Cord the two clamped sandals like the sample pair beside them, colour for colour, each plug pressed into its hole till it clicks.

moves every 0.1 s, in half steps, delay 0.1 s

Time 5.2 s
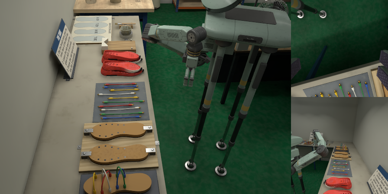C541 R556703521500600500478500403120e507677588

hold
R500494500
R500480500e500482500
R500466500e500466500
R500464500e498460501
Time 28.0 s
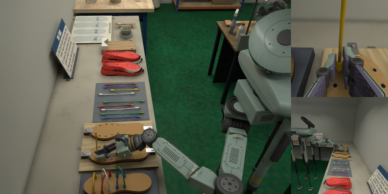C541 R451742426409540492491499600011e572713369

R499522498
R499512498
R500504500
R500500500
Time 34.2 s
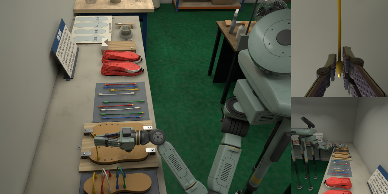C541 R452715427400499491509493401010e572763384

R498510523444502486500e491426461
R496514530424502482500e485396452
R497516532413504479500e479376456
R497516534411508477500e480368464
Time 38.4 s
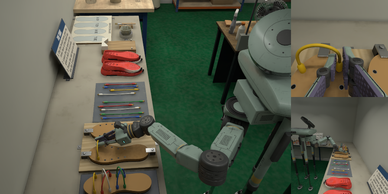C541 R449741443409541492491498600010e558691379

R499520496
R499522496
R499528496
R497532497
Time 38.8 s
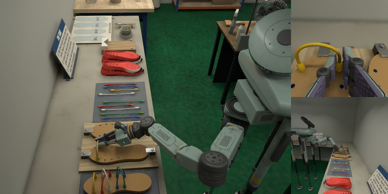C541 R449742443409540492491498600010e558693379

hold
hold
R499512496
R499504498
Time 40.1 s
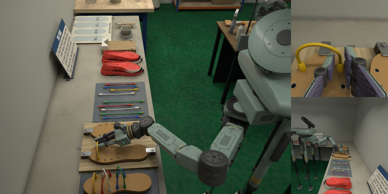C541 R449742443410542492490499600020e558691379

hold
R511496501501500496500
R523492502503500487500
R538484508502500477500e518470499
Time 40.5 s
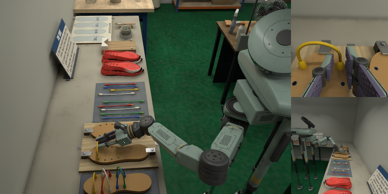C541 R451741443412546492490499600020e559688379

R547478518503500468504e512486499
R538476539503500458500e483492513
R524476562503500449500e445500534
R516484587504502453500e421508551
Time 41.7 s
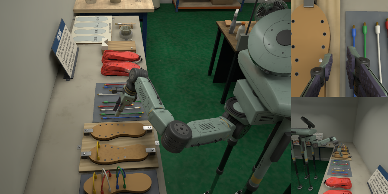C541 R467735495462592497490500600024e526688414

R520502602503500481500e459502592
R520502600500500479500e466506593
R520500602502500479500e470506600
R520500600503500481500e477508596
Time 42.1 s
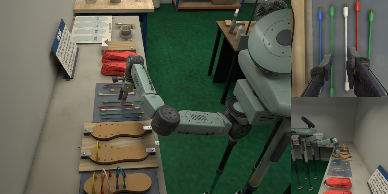C541 R471736517477597498490500600024e518688435

R520502600503500481500e482512599
R521510596502500479500e490508598
R518520588502500479500e496510590
R517532576503502481500e495524580
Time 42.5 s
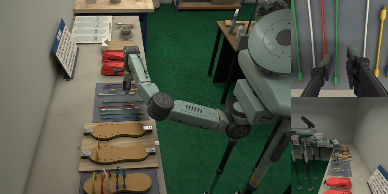C541 R475738538493600499490500599024e515690457

R514540565503502481500e497536569
R509538547501500483500e500530554
R506526529501500489500
R504512513
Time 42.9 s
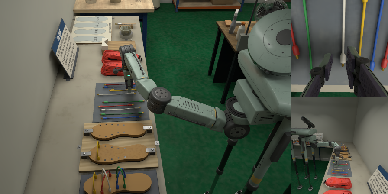C541 R477745549506600500491501600024e515696469

R501502504502500499500
R500498500
hold
R500504500
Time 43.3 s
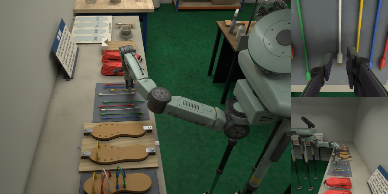C541 R478745550506600501491500600024e515697470

R500518500
R502534499
R500538500
R500532500
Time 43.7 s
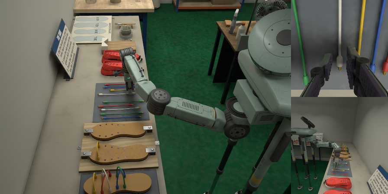C541 R478751550506600501491500600024e514700469

R500516500
R500506500
hold
R500500500500500500476
hold
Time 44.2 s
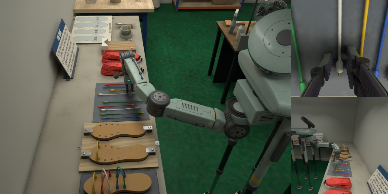C541 R478754550506600501491500600024e514701468

hold
hold
hold
hold
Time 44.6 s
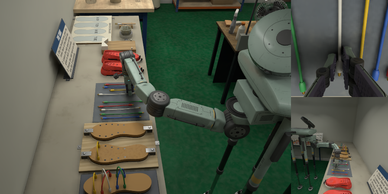C541 R478754550506600501491500600011e514701468

hold
hold
hold
hold
R500490500
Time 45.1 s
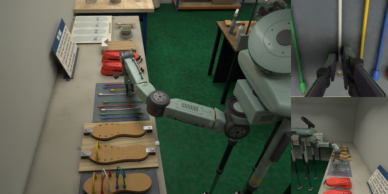C541 R478754550506600501491500600010e514701468

R499476498499500502500
R497454497498500515500e506462490
R497434497498500530500e509444479
R496422493495500549500e516424469
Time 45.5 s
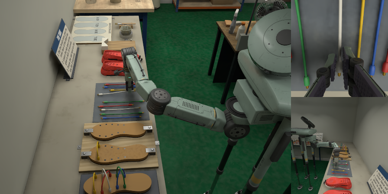C541 R477744549494600500491500600010e515694466

R494420487493500564500e519424464
R490426472493500571500e514448453
R487438452493500572500e505478443
R481450424494500574500e506484424
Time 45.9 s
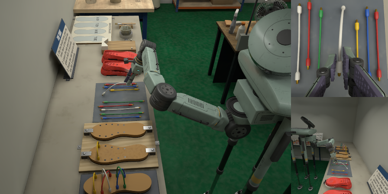C541 R475728543445583495491500600010e518683456

R481462408494500568500e505496413
R481474395495500555500e510498404
R482486391496498537500
R481494387497498519500e518518393
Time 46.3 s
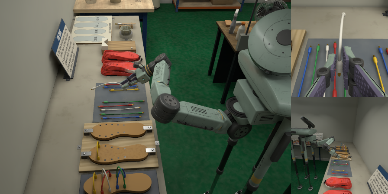C541 R471722520416554492491500600010e521681435

R481498387500500508500e522536386
R480502385499500504500
R482500383499498504500
R482500383499498504500
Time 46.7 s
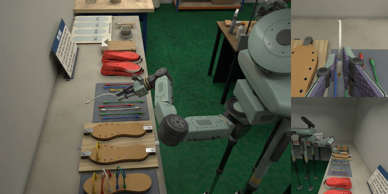C541 R468722495413549492491499600010e529687410

R482500383
R483500386501500504500
R482500383499500504500
R481500381499500504500e590520415
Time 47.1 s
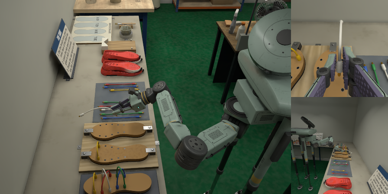C541 R464722469412547492491499600010e546691388

R483500386501500504500e592520427
R482500385502500506500e592524437
R482500385500500506500e589528446
R481508389
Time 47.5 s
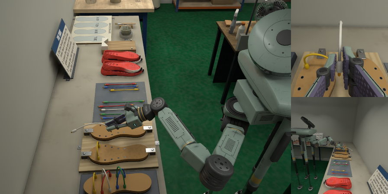C541 R460722444410544492491498600010e566696374

R484518399501500502500
R484538421501498502500
R486556444
R486562466
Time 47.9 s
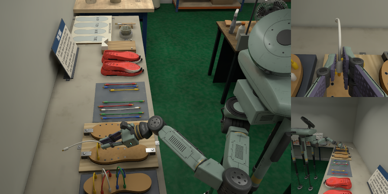C541 R457729426410543492490498600010e577705368

R490554486
R494536500
R497520503
R499508502500500500500
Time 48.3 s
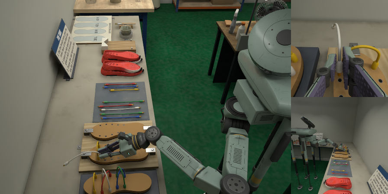C541 R455738425410542492490498599010e576711368

R501502502
hold
hold
hold
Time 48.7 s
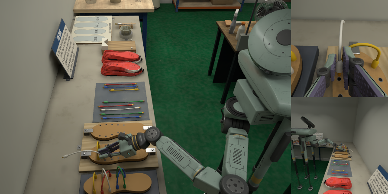C541 R455738425410542492490498600010e576711368

hold
hold
hold
hold
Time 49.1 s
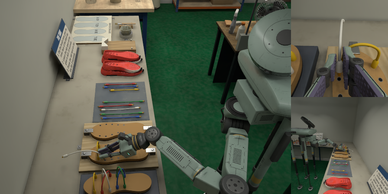C541 R455738425410542492490498600010e576711368

hold
hold
hold
hold
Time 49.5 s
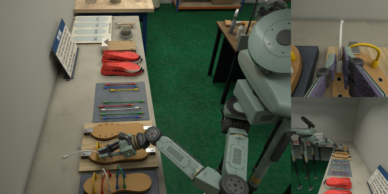C541 R455738425410542492490498600010e576711368

hold
hold
R502504499
R504508501
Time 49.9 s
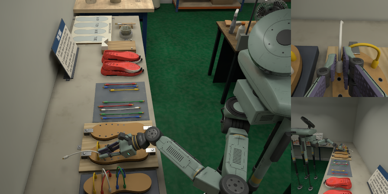C541 R455739425410542492490498600010e576711368

R502508501
R500508500
R502510499
R504508499
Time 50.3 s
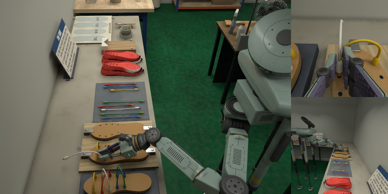C541 R456740425410542492490498600010e577713368

R506504500
R513502501
R517502501
R516504500
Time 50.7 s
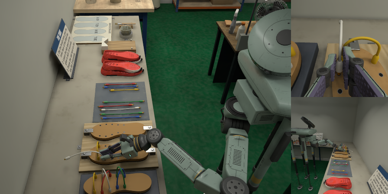C541 R457741425409541492490498600011e578713367

hold
R502506499
hold
hold
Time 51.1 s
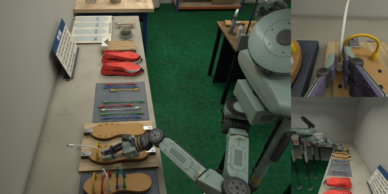C541 R458741425409542492490498600010e579714367

hold
hold
hold
hold
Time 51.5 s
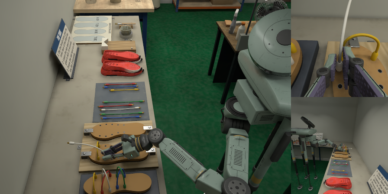C541 R458741425409542492490498600010e579713367

hold
hold
hold
hold
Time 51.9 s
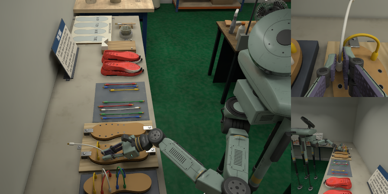C541 R458741425410542492490498600010e579713367

hold
hold
hold
hold
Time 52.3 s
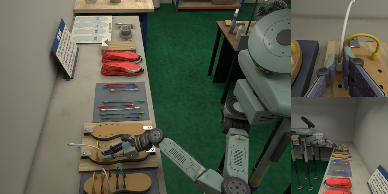C541 R458741425410542492490498600010e579713367

R499506498
R499510498
R499514498
R499518498
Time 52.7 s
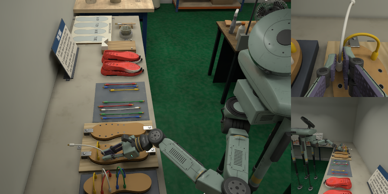C541 R458742425409541492490498600010e579714367

R499520498
R498520499
R499516498
hold
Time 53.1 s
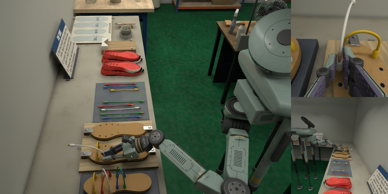C541 R458743425409541492490498600010e579716367

R499510498
R499504498
R499500498
R499498498499500498500
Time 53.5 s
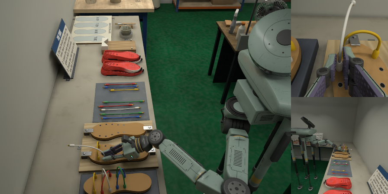C541 R458743425410542492490498600010e579715367

hold
hold
hold
hold
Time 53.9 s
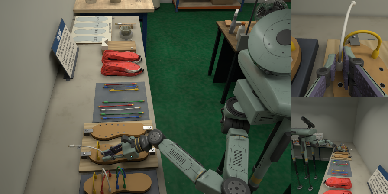C541 R458743425410542492491498600010e579714367

hold
hold
hold
hold
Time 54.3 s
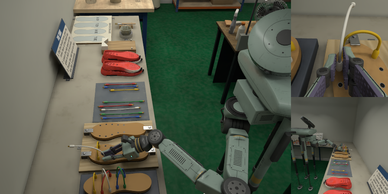C541 R458743425410542492491498600010e579714367

hold
hold
hold
hold
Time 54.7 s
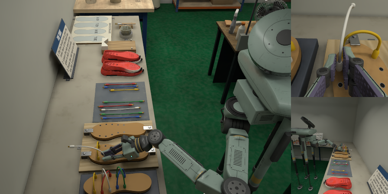C541 R458743425410542492491498600010e579714367

hold
R500496500498500501510
hold
R502498499
hold
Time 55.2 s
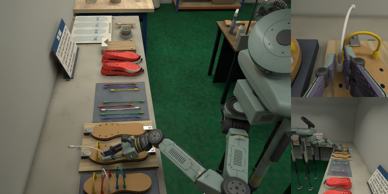C541 R458742425410542492491499600020e579714367

R502500501501500496500
R511492501503500487500
R520484511503500474500
R526476532503500458500
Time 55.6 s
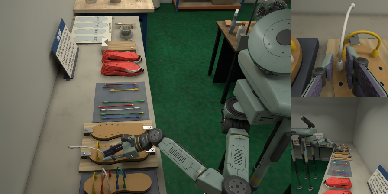C541 R460741425413548492490498600021e578706368

R526472557504500447500
R524476585504500447500
R518486601504500455500
R515494612504500463500e403474562
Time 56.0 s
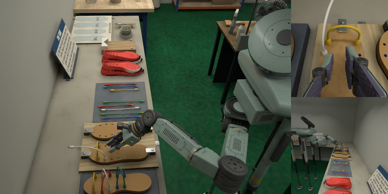C541 R465736440436576494490499599021e563686378

R514500608503500472500e404508558
R514500610503500474500
R513502606501500475500
R514502610501500475500
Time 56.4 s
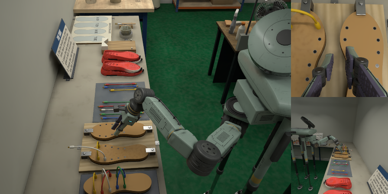C541 R468735463454588496490499599021e543686392

R514502610501500475500e431486586
R514500608504500476500e437488588
R514498610504500476500e440498591
R515502606502500477500e447504594
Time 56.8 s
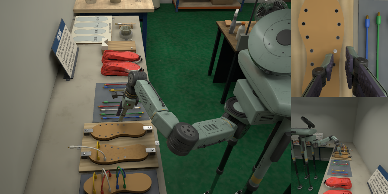C541 R471735488471596498489499599021e529684412

R513504606502500477500e452508596
R513508604504500476500e457514597
R513520592504500476500e465520589
R512534580503500474500
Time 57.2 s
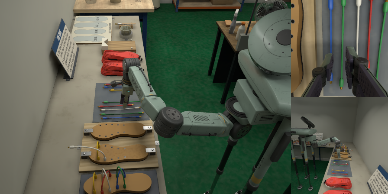C541 R474737510490599499489500599021e519687433

R508544566502500477500
R505536546502500485500e488516547
R504524530502500491500
hold
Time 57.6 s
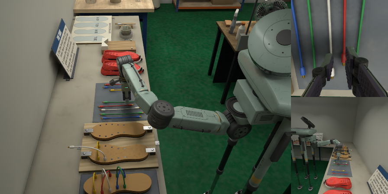C541 R475745523505600500489500599021e515692445

R501504502
hold
hold
R500518500
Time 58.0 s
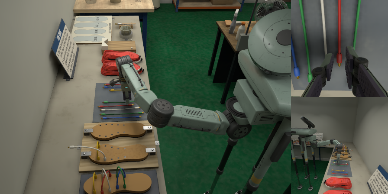C541 R476746524506600501489500599021e515692445

R499536498499498498500
R499538498
R500528500
R500516500
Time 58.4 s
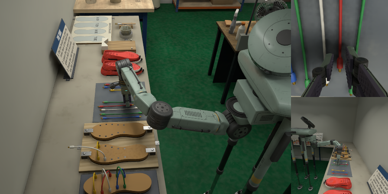C541 R476752524506600500488500599021e514697444

R500506500e501496498
hold
R500500500501500502479
hold
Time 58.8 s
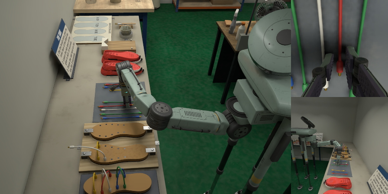C541 R476753524506600500488500599020e515696444

hold
hold
hold
hold
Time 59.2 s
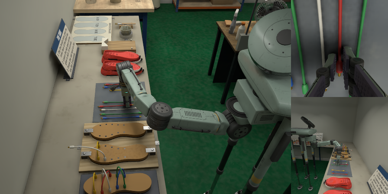C541 R476754524506600501488500599011e515696444

hold
hold
R500488500
R500474500499500504500
